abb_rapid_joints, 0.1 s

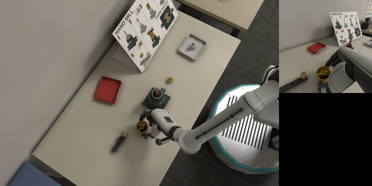R joints -49 41 89 -82 62 149, 671 420 856, 51 29 -81, 50 -87 0, 35, tips 22 28 177, 21 106 178, 9 64 89, -15 61 79, -31 60 72. Torso joints 463. Camera 540 695 2119, 16 -32 -94, -93 -36 -3
MoveAbsJ [-48.7,41.5,89.0,-82.3,61.6,148.8], vmax, fine, tool0;
g_MoveTo 35.2;
Set_thumb [21.9,28.2,176.8];
Set_index [21.4,105.7,177.7];
Set_middle [9.3,63.7,89.4];
Set_ring [-14.7,60.9,79.4];
Set_little [-31.4,59.8,72.2];
Set_torso [463.3];

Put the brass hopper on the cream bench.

MoveAbsJ [-48.6,41.0,88.9,-81.9,61.9,148.1], vmax, fine, tool0;
g_MoveTo 41.0;
Set_thumb [21.9,21.3,176.8];
Set_index [21.4,110.7,177.7];
Set_middle [9.3,62.7,95.4];
Set_ring [-14.7,58.9,84.4];
Set_little [-30.4,56.8,75.2];
